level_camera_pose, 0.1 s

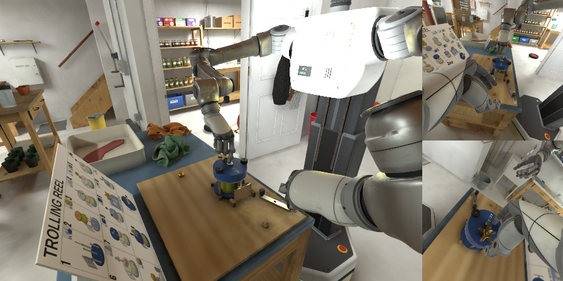R 28 350 623, -3 100 4, 44 5 -89, 40, tips 12 12 134, 16 90 135, 7 47 80, -11 44 71. L 193 285 316, 36 76 54, 83 0 -55, 36, tips 14 -25 134, 26 -76 135, 7 -76 136, -11 -43 71. Base. Camera 498, -2 43 90, 100 4 0
R507587406497600504544505411040t500500500i500500500m500500500r500500500 L548571329536576554583500445036t500500500i500500500m500500500r500500500 B500500500

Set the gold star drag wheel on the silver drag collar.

R507589406499600501548502412039i500497500m500500499 Lr500500499
